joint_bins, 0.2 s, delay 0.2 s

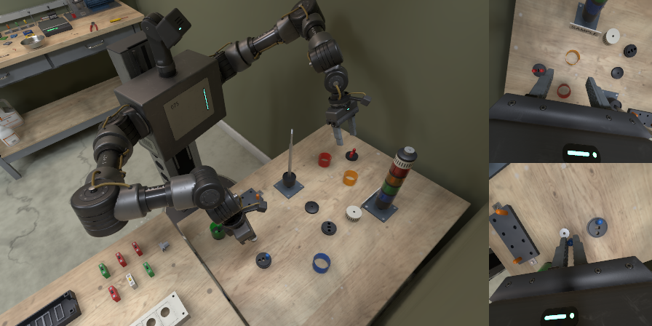R joints 106 37 -102 99 -67 13 -89, 575 -204 83, 13 28 -95, 90 -44 0, 11. L joints 126 30 -121 92 -61 13 -37, 646 250 183, 38 -7 -92, -18 -98 0, 62. Torso joints 555. Base. Camera 880 -498 862, -48 48 -73, 76 64 -8

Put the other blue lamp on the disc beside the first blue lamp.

123 129 126 121 132 125 125 0 128 128 128 128 128 128 128 144 128 128 128 128
